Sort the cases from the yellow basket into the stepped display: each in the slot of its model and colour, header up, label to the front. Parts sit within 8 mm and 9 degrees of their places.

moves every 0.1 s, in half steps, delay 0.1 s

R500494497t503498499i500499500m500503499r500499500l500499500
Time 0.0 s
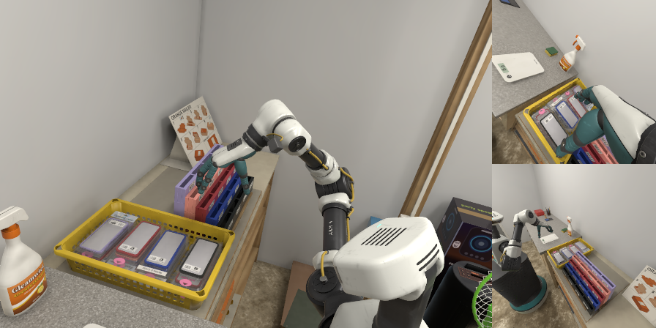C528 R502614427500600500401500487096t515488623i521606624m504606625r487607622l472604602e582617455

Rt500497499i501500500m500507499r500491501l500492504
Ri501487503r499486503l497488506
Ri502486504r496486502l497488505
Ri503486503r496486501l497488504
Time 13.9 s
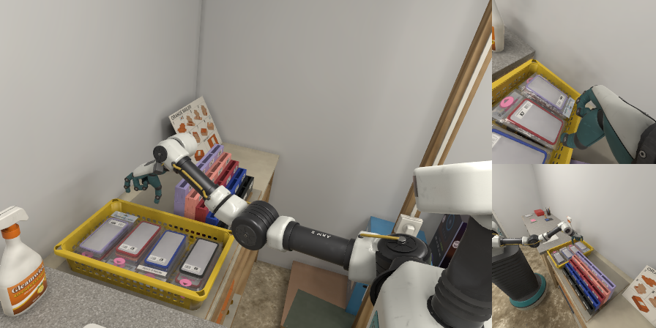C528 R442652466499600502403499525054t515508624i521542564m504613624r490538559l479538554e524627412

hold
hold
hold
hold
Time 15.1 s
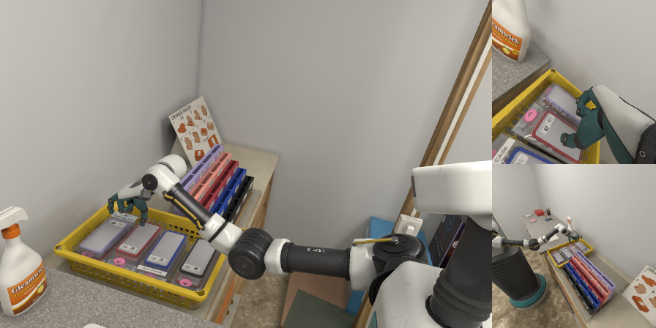C528 R435663446494600503402494520054t515508624i521542564m504613624r490538559l479538554e524643401

R493568466
R497556481501498504500
R500538492
R502526496
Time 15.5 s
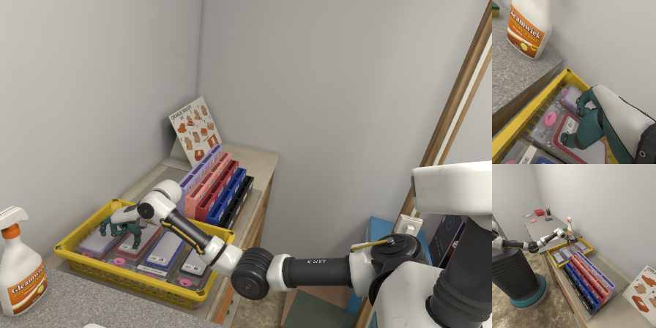C528 R432677439491599503402490517054t515508624i521542564m504613624r490538559l479538554e527652396

R501512499
R501510499
hold
R503500497
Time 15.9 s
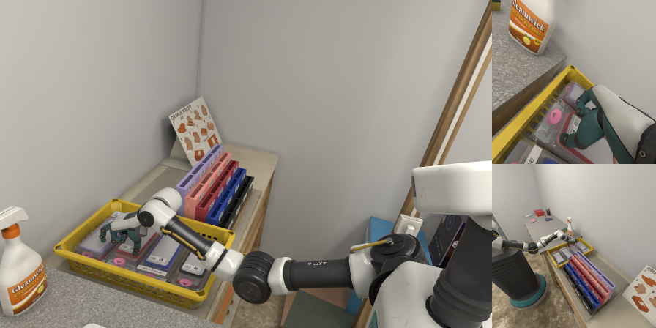C528 R432681438490599503402490517055t515508624i521542564m504613624r490538559l479538554e528654396

hold
Rt499500501
Rt499500501
R500500497
hold
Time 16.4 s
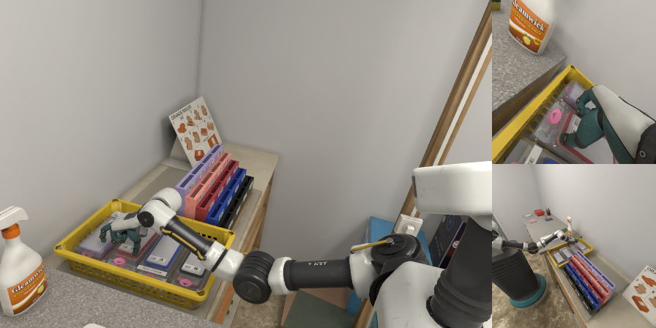C528 R432681438490599503402490517054t515508625i521542564m504613624r490538559l479538554e528654396

hold
R505496490503500497500t499500499
R508494485507500493500
R511492474513500488500t500498498
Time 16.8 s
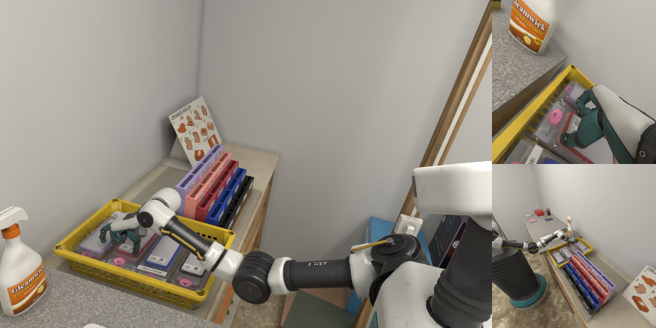C528 R433681438492600504402491517054t514508625i521542564m504613624r490538559l479538554e528654395

R513492467515502484500t501499500
R513494464517502483500t501500500
R510498472514500485500
R507510483509500492500
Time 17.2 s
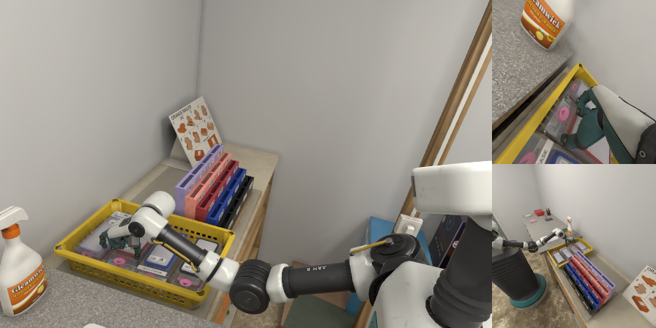C528 R435681432502599515401500517055t515507624i521542564m504613624r490538559l479538554e526655389

R505522493
R503526497
R501518499
R500512497
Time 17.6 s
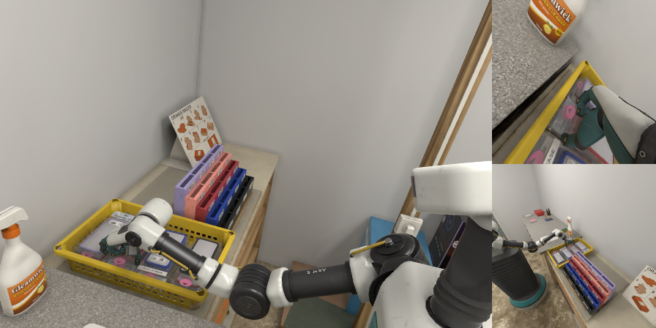C528 R436685431505598517401502517054t515508624i521542564m504613624r490538559l479538554e526656387

R500508497
hold
Rt500500501
hold
hold
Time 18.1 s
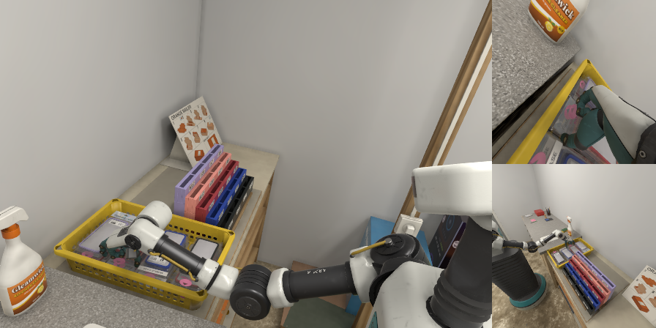C528 R435687431505598517401502517055t515508624i521542564m504613624r490538559l479538554e526656387

Rt501501501
R503500497t501500500m500490502
Rt501509499
Rt501511499m500490502
Rt500511499m500490501
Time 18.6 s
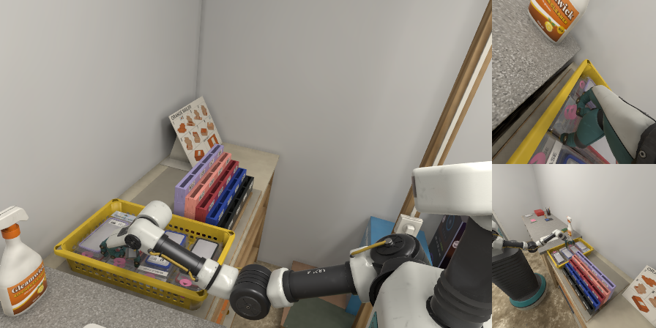C528 R436687431505598517401502517052t515508625i521542564m504608626r490538559l479538554e526656387

Rt499508499m500490501
Rt498508499m500490501
Rt497508499m500490501
Rm501490501
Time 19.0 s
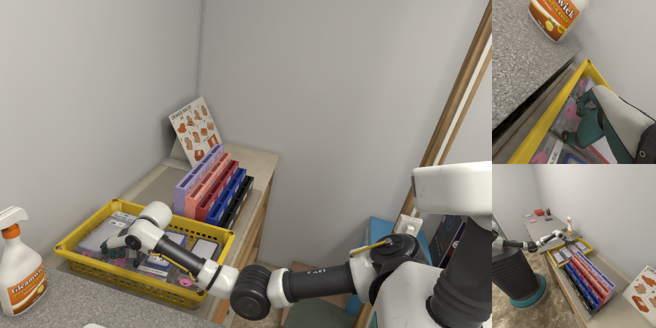C528 R436687431505598517401502517046t515512624i521542564m503605625r490538559l479538554e527657386

hold
Rt500508499
hold
hold
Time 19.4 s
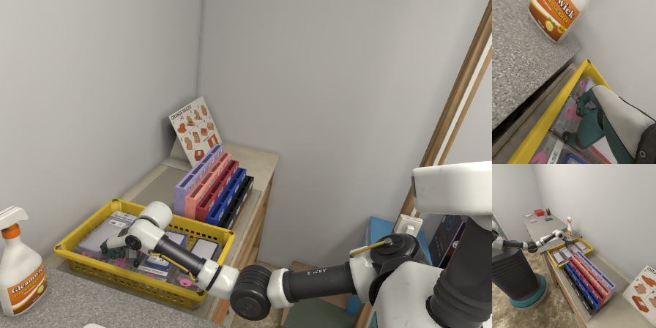C528 R436687431505598517401502517046t513512624i521542564m504603625r490538559l479538554e527657386

hold
hold
R501496499
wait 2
R501490499
R501484499
R501484499
hold
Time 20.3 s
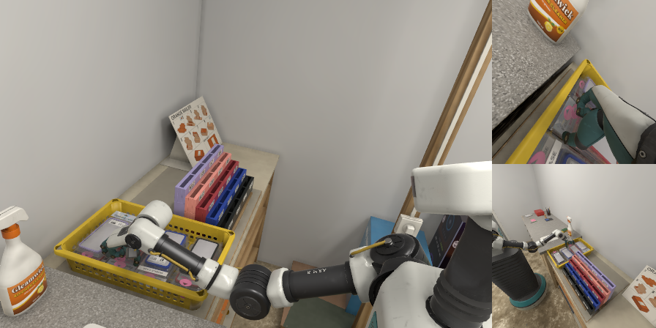C528 R436686431505598517401502517046t514512624i521542564m504603625r490538559l479538554e526656387

hold
hold
Rt502508500m500490501
Rt503508500
hold
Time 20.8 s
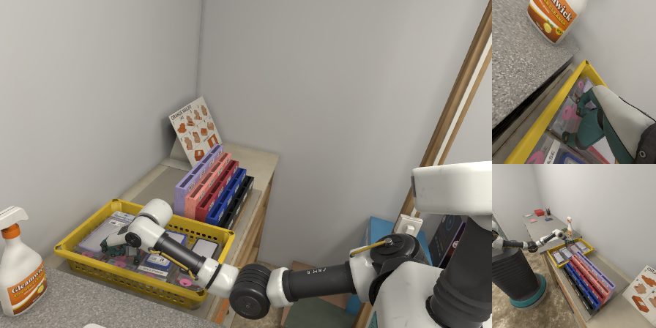C528 R436686431505598517401502517046t514511624i521542564m504603625r490538559l479538554e526656387

Rt500509499
Rt498510499m501492501
Rt496510499
Rt495510499
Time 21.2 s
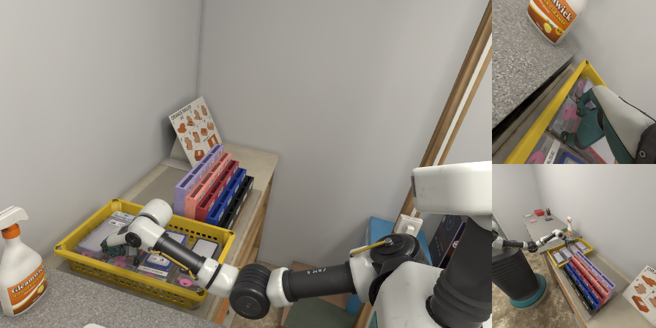C528 R436686431505598517401502517046t516511624i521542564m504601625r490538559l479538554e526656387

hold
hold
Rt504492500m500509498
Rt507489500m500510498
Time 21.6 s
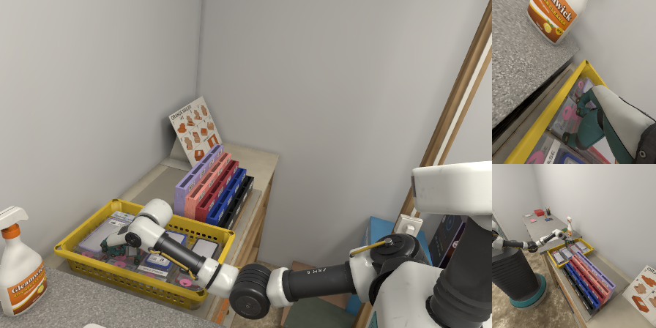C528 R436686431505598517401502517046t512511624i521542564m504602625r490538559l479538554e526656387

Rt509489500m500510498
Rt503495500m500506499
Rt497501500m500502501
Rt495505500m500501501
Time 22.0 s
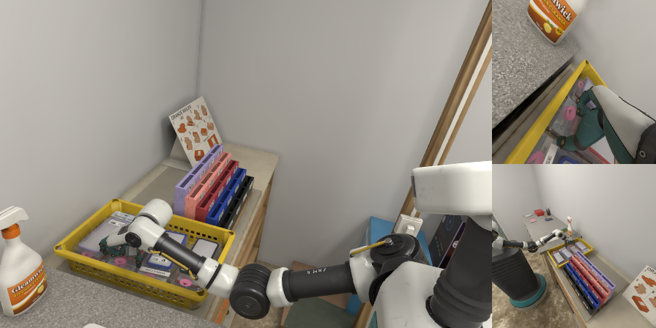C528 R436686431505598517401502517062t520500624i521542564m504612623r490538559l479538554e526656387

Rt496506500
hold
Rt500503500
hold
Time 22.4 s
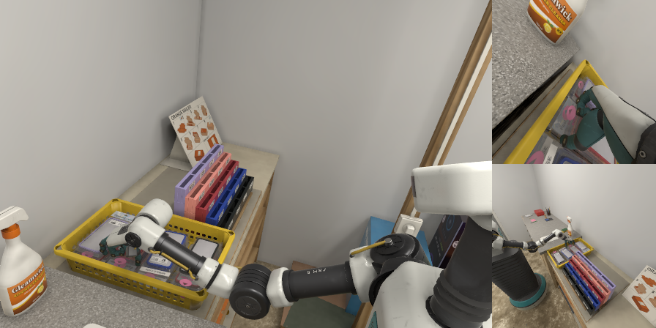C528 R436686431505598517401502517057t515506624i521542564m504613624r490538559l479538554e526656387

hold
hold
R500478497
R500460497
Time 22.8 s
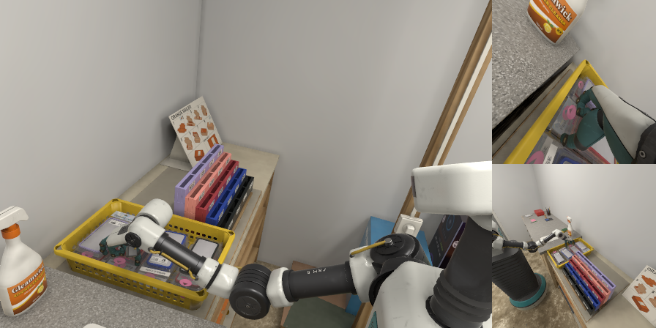C528 R436686431505598517401502517055t515507624i521542564m504613624r490538559l479538554e526656387

R500442497
R503436500
R504426510
R507426529497502500500
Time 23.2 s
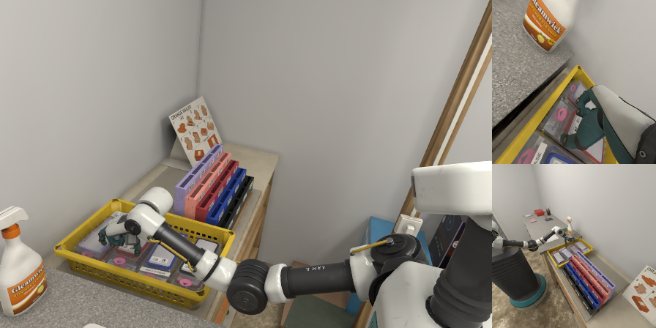C528 R436675432505598517401502517055t515507624i521542564m504613624r490538559l479538554e524653387

R512444562491504502500
R518466592487506504500
R522482609487508504500
R522482609488508505500
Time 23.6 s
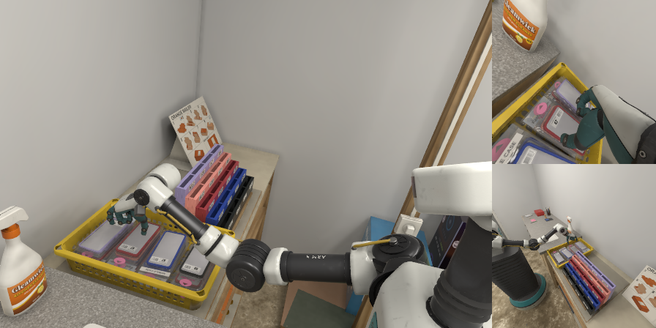C528 R438666446504599511402502520055t515507624i521542564m504613624r490538559l479538554e523646397

R523482598488508505500
R519482585488508505500
R515486567493506504500
R511490549494504503500
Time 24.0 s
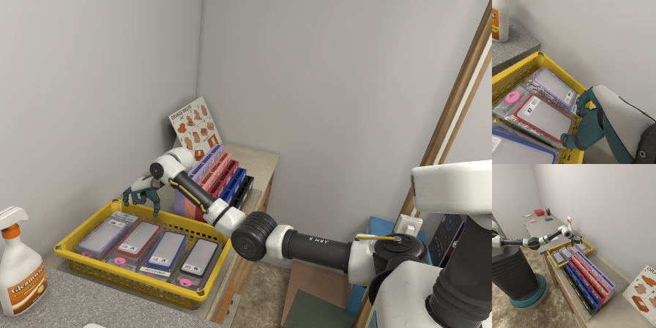C528 R442663465501600502403501525055t515507624i521542564m504613624r490538559l479538554e525634410

R509494525
R505492509
hold
hold
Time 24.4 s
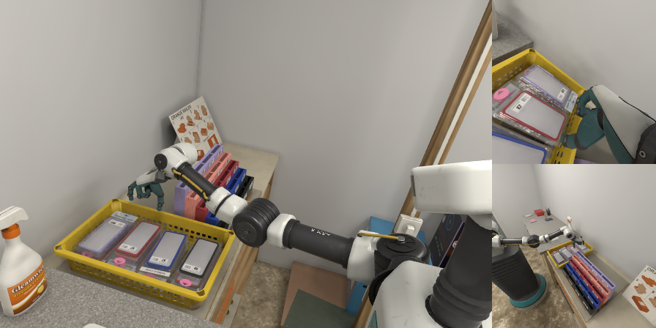C528 R443662471500600500404501526055t515507624i521542564m504613624r490538559l479538554e525626414

hold
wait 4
R503496495
hold
hold
